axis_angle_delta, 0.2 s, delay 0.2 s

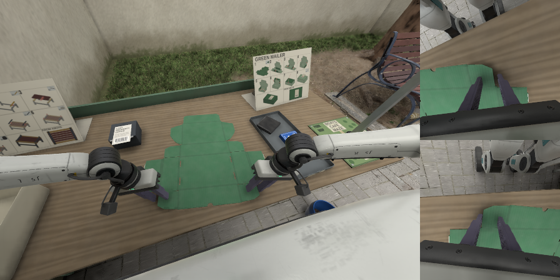R 300 -243 25, 4 21 -98, 17 96 21, 40. L 363 116 25, -4 -22 -98, 17 96 -22, 40. Base. Camera 144 -20 566, 62 -17 -77, -26 -96 0

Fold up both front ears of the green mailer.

right position: -0.1 -0.2 -0.6; rotation: -0.95 0.31 -0.06 0.7
left position: 0.0 0.2 -0.6; rotation: 0.98 -0.16 0.08 0.6
base: 0.0 0.0 0.0
